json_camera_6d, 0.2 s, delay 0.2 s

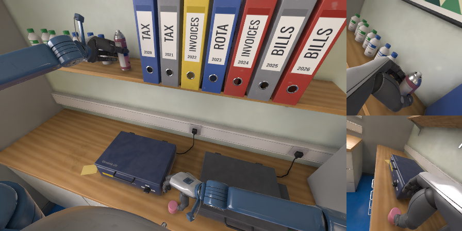R -1 402 740, -27 77 58, -60 -60 52, 79, tips 21 16 176, 30 116 178, 5 116 178, -18 117 173, -39 120 155. L -257 -330 744, 74 -13 66, 62 50 -60, 45, tips 21 -27 177, 29 -92 178, 6 -94 177, -18 -92 172, -39 -90 155. Head 24 39. Camera 923, 0 -77 -63
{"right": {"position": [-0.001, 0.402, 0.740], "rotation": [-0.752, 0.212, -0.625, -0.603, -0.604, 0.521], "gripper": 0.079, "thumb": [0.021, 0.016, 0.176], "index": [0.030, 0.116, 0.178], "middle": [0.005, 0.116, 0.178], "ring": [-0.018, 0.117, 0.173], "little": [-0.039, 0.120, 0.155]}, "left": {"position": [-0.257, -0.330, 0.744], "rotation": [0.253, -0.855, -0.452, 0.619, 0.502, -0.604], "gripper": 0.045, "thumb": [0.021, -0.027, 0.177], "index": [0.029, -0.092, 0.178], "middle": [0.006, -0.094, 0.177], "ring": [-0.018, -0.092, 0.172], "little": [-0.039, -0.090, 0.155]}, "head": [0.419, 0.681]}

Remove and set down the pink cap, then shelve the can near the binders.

{"right": {"position": [-0.001, 0.402, 0.740], "rotation": [-0.752, 0.212, -0.625, -0.603, -0.604, 0.521], "gripper": 0.079, "thumb": [0.021, 0.017, 0.176], "index": [0.030, 0.116, 0.178], "middle": [0.005, 0.116, 0.178], "ring": [-0.017, 0.117, 0.173], "little": [-0.039, 0.120, 0.155]}, "left": {"position": [-0.256, -0.325, 0.749], "rotation": [0.253, -0.856, -0.452, 0.619, 0.502, -0.604], "gripper": 0.030, "thumb": [0.021, -0.065, 0.167], "index": [0.029, -0.072, 0.172], "middle": [0.006, -0.084, 0.174], "ring": [-0.017, -0.086, 0.170], "little": [-0.039, -0.090, 0.155]}, "head": [0.419, 0.681]}
